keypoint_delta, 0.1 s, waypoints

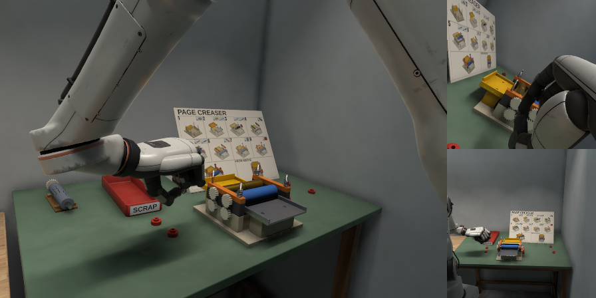R -71 233 604, 29 83 47, 61 -54 58, 0, tips 25 52 154, 26 80 156, 9 64 90, -14 61 80, -31 59 73. Base. Camera 335, 2 20 98, 100 -8 0

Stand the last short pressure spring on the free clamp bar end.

R506500508506484524517476520t501504498i501496498m500500500r500500500l501500501 B500501500
